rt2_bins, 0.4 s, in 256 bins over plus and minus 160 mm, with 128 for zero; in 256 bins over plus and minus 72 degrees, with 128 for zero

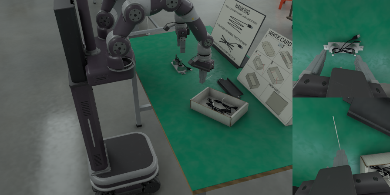R 468 -220 45, -3 -1 -100, 55 -84 -1, 0. L 449 46 122, 1 0 -100, -17 -99 0, 80. Base. Camera -84 -1405 838, 17 81 -56, 97 -25 -7

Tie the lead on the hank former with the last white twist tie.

0 133 146 143 129 127 145 255 123 130 129 128 126 111 79 128 128 128
